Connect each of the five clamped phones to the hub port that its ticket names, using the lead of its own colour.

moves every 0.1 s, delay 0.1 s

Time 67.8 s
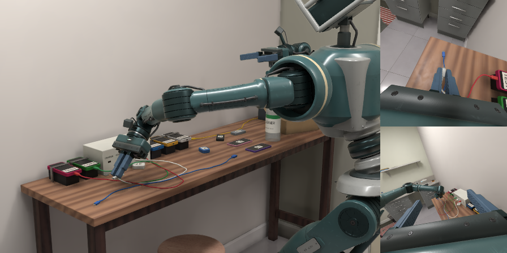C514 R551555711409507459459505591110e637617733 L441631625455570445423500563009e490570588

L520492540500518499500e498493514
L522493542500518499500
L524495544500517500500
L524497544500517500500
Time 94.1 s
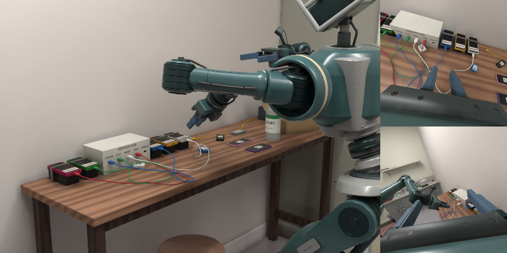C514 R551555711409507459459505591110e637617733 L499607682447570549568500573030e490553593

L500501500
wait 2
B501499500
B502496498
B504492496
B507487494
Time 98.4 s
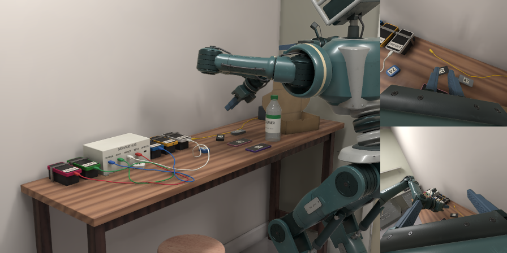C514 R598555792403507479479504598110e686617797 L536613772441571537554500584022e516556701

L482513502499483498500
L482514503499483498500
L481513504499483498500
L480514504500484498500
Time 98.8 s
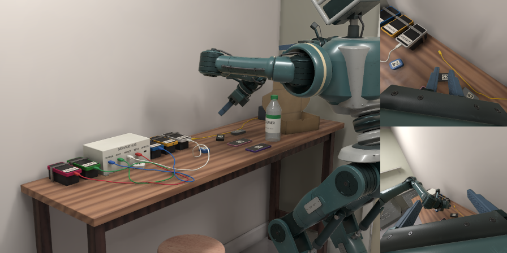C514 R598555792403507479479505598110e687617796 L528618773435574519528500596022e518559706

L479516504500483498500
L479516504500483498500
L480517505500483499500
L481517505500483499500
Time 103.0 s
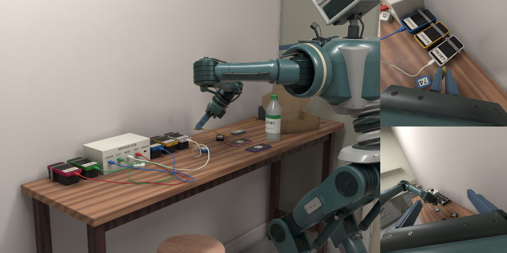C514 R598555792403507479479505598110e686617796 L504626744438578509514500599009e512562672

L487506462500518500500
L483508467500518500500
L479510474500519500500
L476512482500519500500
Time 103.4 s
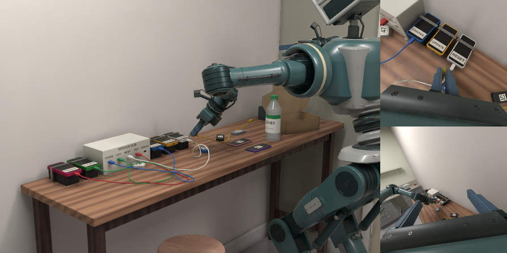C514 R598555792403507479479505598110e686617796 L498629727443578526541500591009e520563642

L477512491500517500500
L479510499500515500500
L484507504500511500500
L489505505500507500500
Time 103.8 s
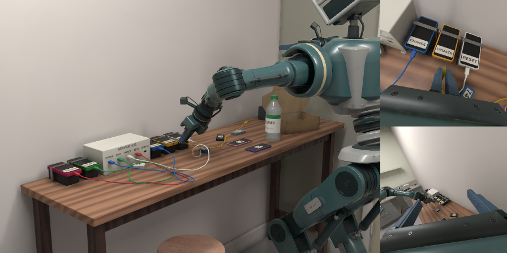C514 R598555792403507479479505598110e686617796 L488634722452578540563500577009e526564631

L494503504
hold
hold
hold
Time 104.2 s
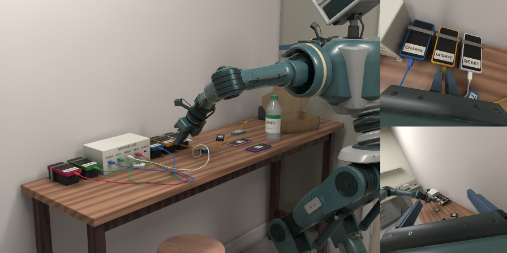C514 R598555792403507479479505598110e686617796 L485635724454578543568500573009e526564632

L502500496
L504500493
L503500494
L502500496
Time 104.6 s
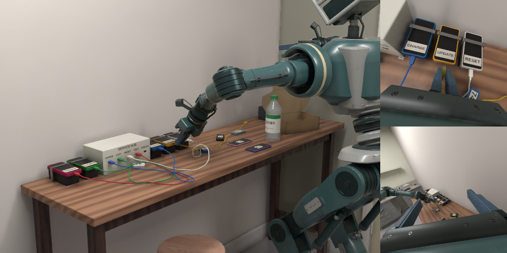C514 R598555792403507479479505598110e686617796 L486635722454578543568500573009e527563631

L501500498
hold
hold
L498500501500501500500
L495500502
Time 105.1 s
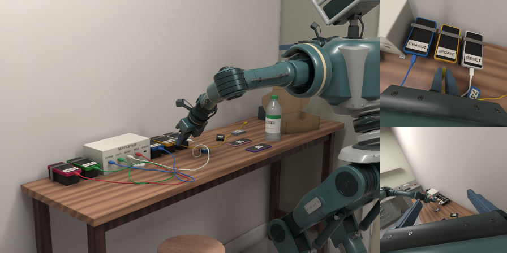C514 R598555792403507479479505598110e686617796 L486635721454578543568500573009e527563630

L495500503500501501500
L496500503
L496499503501500500500
L495499504501500500500
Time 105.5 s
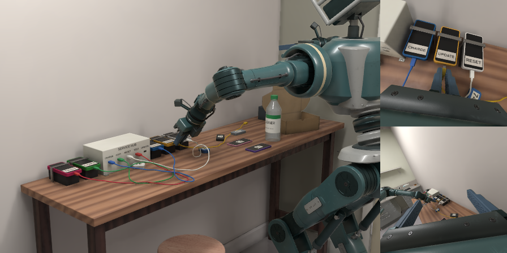C514 R598555792403507479479505598110e686617796 L485635722454577543569501572009e527563631

L495499505501500501500
L494498506
L492498508502500502500
L490497509
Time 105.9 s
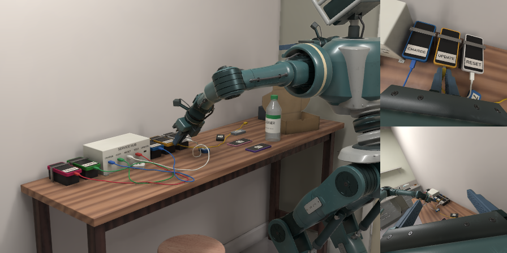C514 R598555792403507479479504598110e686617796 L484635723454578543569500573009e526563632

L487496511503501503500
L486496513504501504500
L485496513504500505500
hold
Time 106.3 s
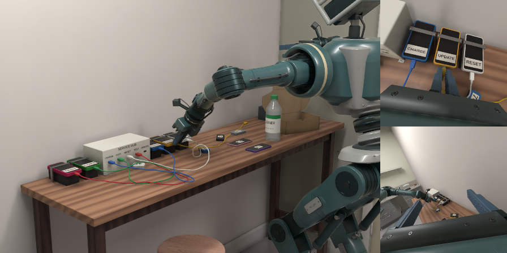C514 R598555792403507479479504598110e686617796 L484635723455578543569499572009e526563632

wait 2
L485495514
L484495515
hold
L483495516505501505500
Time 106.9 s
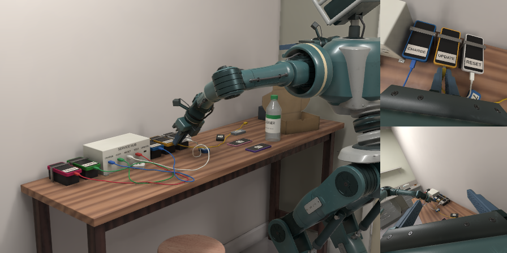C514 R598555792403507479479504598110e686617796 L484635723455578543569500573009e526563632

hold
hold
L492497508503501504500
L499499501501501502500
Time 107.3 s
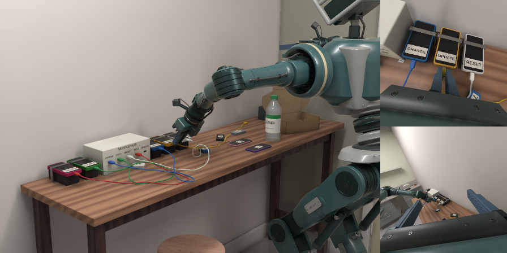C514 R598555792403507479479504598110e686617796 L484635723455578543569500573009e526563633

L502501499
L504502497
L505503496
L504502496
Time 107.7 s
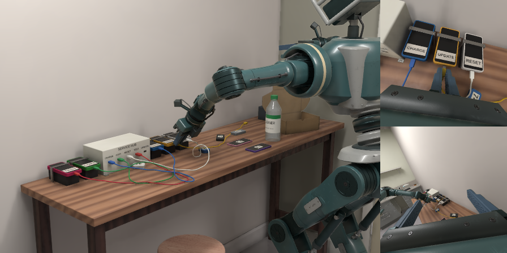C514 R598555793403507479479505598110e686617796 L485635722454577544569500572009e526563631

L503501497
hold
hold
L500501500
hold
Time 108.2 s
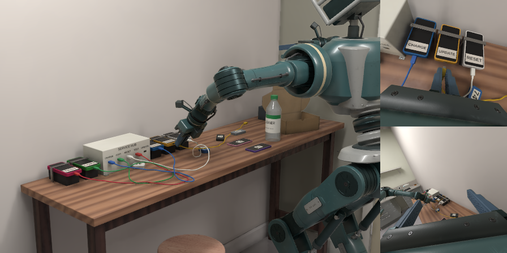C514 R598555792403507479479505598110e686617796 L486636721454577544569500572009e527563630

hold
hold
L499499502500500499500
L497499503499499499500
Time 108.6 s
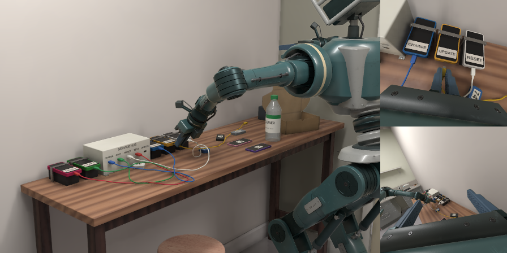C514 R598555792403507479479505598110e686617796 L486636721454577544569500572009e527563630

L496499504
L496500504
L495500504
L495499504501500500500
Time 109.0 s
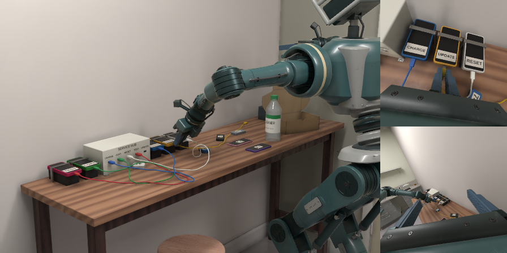C514 R598555792403507479479505598110e686617796 L484636723454578543569500573009e526563632

L494499505501500501500
L493498506
L491498508502500502500
L489497510503500503500
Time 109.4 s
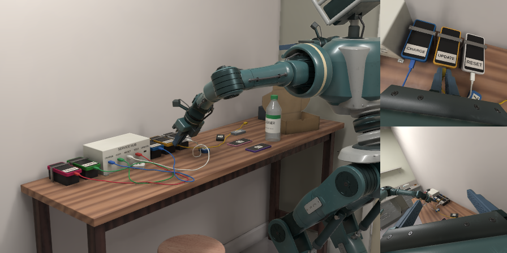C514 R598555792403507479479504598110e686617796 L484636723455579542568500573009e525563633

L488497511503501504500
L487496512504501504500
L486496512
L488496511
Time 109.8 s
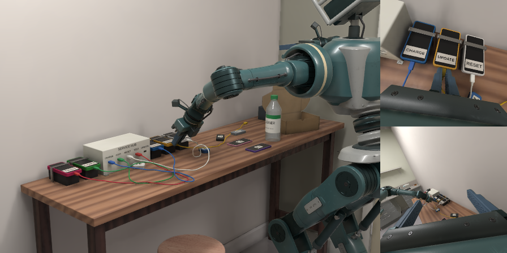C514 R598555792403507479479504598110e686617796 L483636724455578543569500573009e525563634

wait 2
L494498506502500502517
L499499501500500500500
L500500500500500500500
L502501497
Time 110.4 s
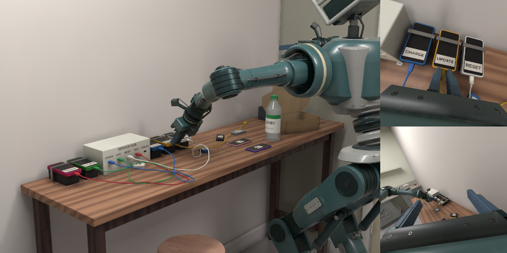C514 R598555793403507479479505598110e686617796 L482635725455579543569499573019e524563634

L502499499
L503496500
L505491500
L507487500500501499500
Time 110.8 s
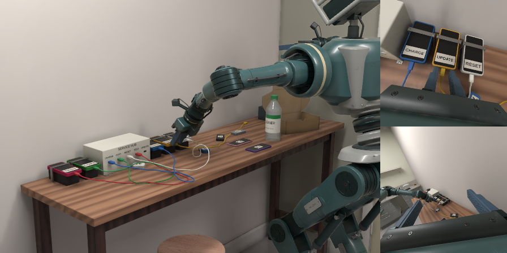C514 R598555792403507479479505598110e686617796 L483635724455578543568500573026e525563633

L513485505497505497500
L519485510494510494500
L526486518492513493500
L532488525492514493500
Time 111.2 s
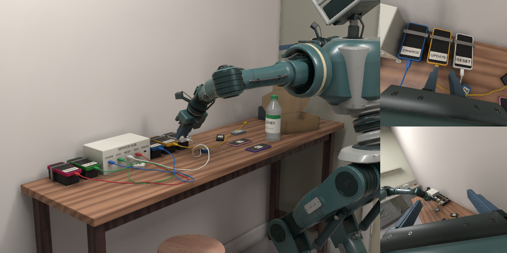C514 R598555792403507479479505598110e686617796 L489629726462582542574499567026e526563632

L534490530493514495500
Re500500500 L536492535494514496500e482494533
L536495537495513497500
L535496540496513498500
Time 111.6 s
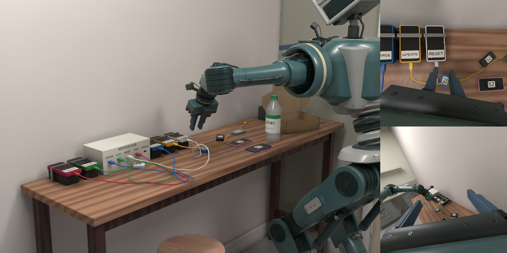C514 R598555792403507479479505598110e686617796 L505624739478589539587499550026e519562644

L535499541497512498500
L532499543498512499500
L531501543499511499500e492494550
L531502545500511499500
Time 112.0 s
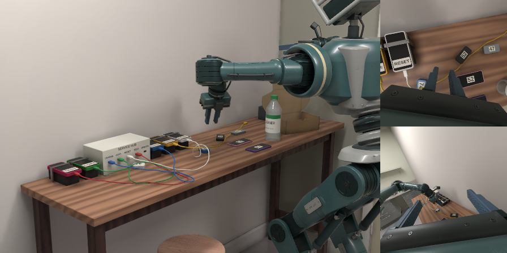C514 R598555792403507479479505598110e686617796 L520623757487592537595500533026e513559664

L528502545501511500500
L527503546502511500500
L527504547503511500500
L525504547503511500500e509501546
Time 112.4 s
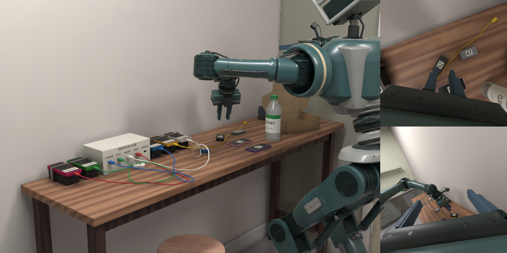C514 R598555792403507479479505598110e686617796 L533624778494592539599499516026e512559687

L524505548504511500500
L523506550505512500500
L522508550506512500500
L521509550507512499500
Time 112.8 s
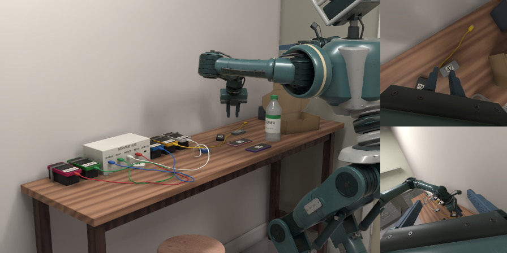C514 R598555792403507479479505598110e686617797 L545626799501590544600499498026e518561706

L519510548508513499500
L517511548509514499500
L514513543510514498500
L511514536511514497500
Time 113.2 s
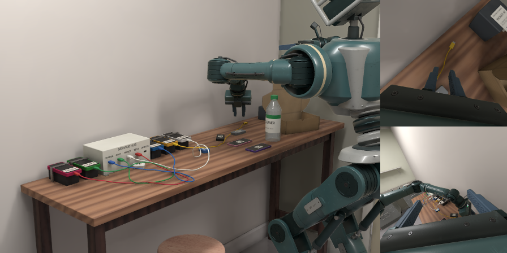C514 R598555792403507479479505598110e686617797 L554631821512584553598499478026e526569722

L508513527511513496500
L505512519510511496500
L502509511508508497500
L500506505506505498500
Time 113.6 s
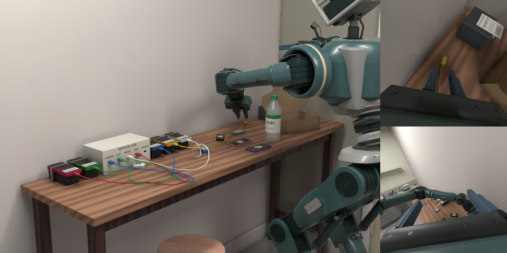C514 R598555792403507479479505598110e686617797 L559636834528574560591499459026e534581728

hold
hold
hold
hold
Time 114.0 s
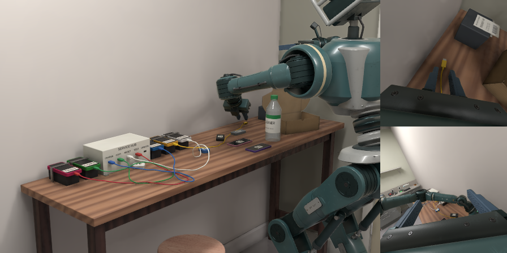C514 R598555792403507479479505598110e686617797 L559638835532571563589499455026e534584727

L500501500
hold
L503502505500500500495
L508504515
L510508519
L509514516
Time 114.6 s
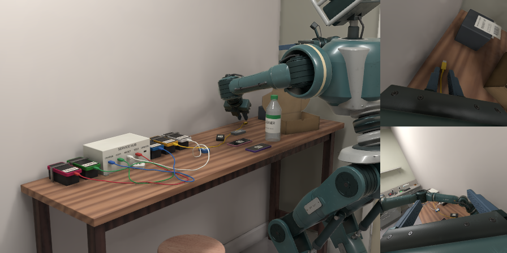C514 R598555792403507479479505598110e686617797 L560639838532571563589499455021e538585730

L505515510
L502510504
L501506501
L500503500
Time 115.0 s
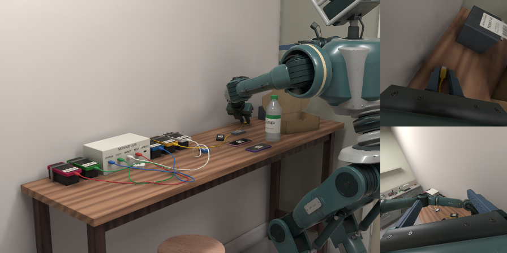C514 R598555792403507479479505598110e686617797 L563644843532571563589499455021e545588735

L500502500500501500500
hold
L500502500500500500479
hold
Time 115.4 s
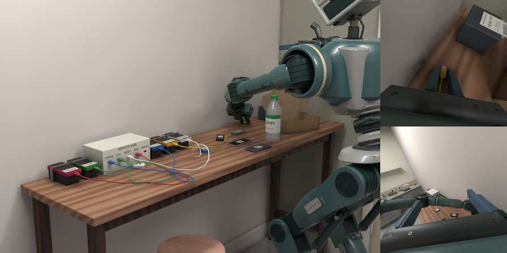C514 R598555792403507479479504598110e686617797 L563645843533571563589500454021e546589735

L501502500
hold
hold
hold
L503493500
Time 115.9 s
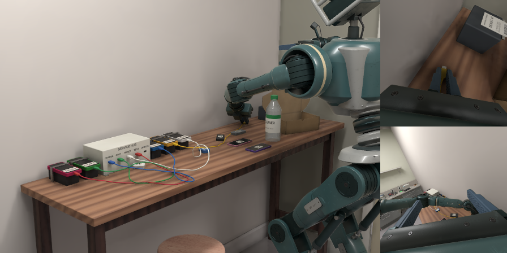C514 R598555792403507479479505598110e686617797 L562645843532570563589500455013e545589735

L503482501
L497469498500497500500
L492463490500493501500
L483464478500491500500
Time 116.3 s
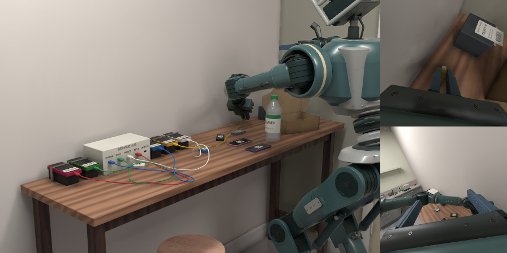C514 R598555792403507479479505598110e686617797 L563637843531571564590500456013e542584734

L477472466499490500500e463469467
L474479458499490500500e465473461
L474484455500490499500e469479457
L473487454500490499500e473483454
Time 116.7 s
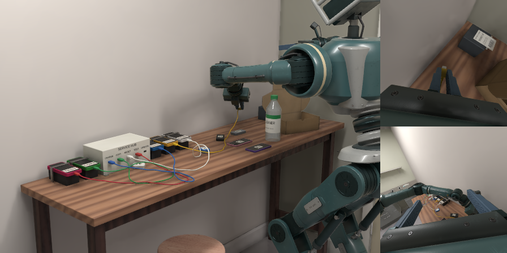C514 R598555792403507479479505598110e687617796 L553624829521571568595501470013e526571720

L474488453499491500500
L476489453499491500500
L477490452500490500500
L477491451500490500500
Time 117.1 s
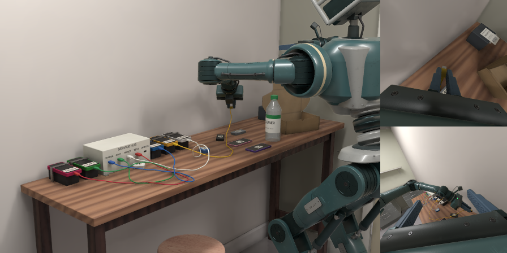C514 R598555792403507479479505598110e686617796 L542618809511571570599500484013e515565700

L477492451499490500500
L478493451499490500500e497494449
L477494451500490500500e501493447
L476495451500490500500
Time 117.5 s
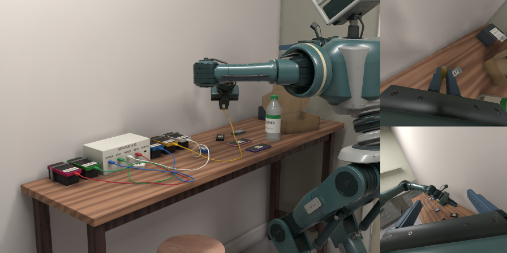C514 R598555792403507479479505598110e686617796 L532615787500571571600500500013e512563676

L475496452499490500500
L474497452499490500500
L473498452499490500500
L472499453500490500500
